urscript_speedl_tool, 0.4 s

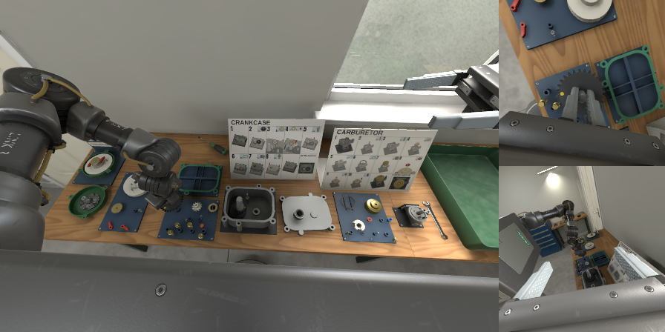R 309 201 275, -96 24 15, 18 8 98, 110. L -297 626 278, -25 95 18, 58 0 82, 14. Base. Head 3 56. Camera 750, 0 83 56, 100 0 0

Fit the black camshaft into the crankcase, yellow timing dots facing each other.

speedl(in_tool([0.000, 0.000, 0.000, 0.00, 0.00, 0.00]), a=5) # right
rq_move(0) # right
speedl(in_tool([-0.105, 0.096, -0.142, -0.20, 0.00, 0.60]), a=5) # left
rq_move(255) # left
set_base([0.000, 0.000, 0.000])
set_head([0.00, 0.00])
